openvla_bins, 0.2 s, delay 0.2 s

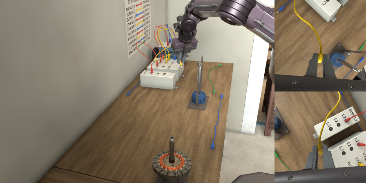R 247 -252 1510, -27 93 23, -72 -36 59, 10. L 211 -151 1290, -5 70 71, 95 -19 25, 10. Base. Camera 667, -5 -90 -43

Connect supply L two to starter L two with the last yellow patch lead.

118 124 147 111 149 158 0 115 118 162 152 129 138 0 128 128 128
